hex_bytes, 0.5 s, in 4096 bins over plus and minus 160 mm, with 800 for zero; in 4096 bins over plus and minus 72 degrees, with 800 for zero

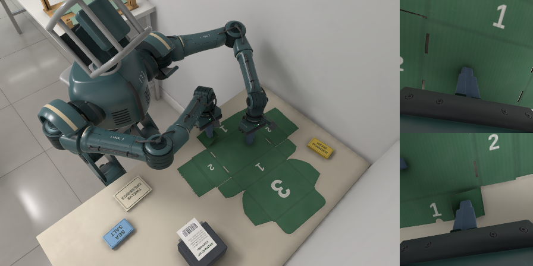R 67 1000 689, 15 98 -14, -79 3 -61, 0. L 236 1029 676, 1 97 -23, -80 -13 -58, 0. Base. Camera 1046, 2 82 57, 100 -3 0

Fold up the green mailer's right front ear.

7C07CC94D869802804FF5800800800800800800FF5800800800
